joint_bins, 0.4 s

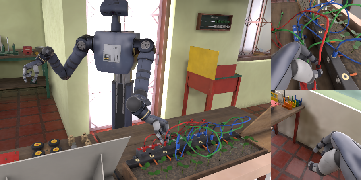R joints -11 37 32 140 30 -88 51, 419 -413 214, 36 16 -92, 74 -65 17, 15, tips 15 25 124, 15 68 126, 6 43 74, -10 40 66, -21 39 59. L joints 32 3 8 76 -53 -97 127, 582 460 80, 45 42 -78, 69 -72 1, 3, tips 15 -33 124, 16 -56 126, 7 -45 63, -10 -43 55, -22 -42 51. Torso joints 720. Base. Camera 1451 557 611, -91 -26 -32, -29 96 4

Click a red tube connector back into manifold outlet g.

128 128 128 128 128 128 128 40 128 128 128 128 128 128 128 128 128 128 128 128 128 128 128 119 124 125 140 124 126 128 1 128 128 128 128 128 128 128 128 128 128 128 128 128 128 128 128 128 128 128
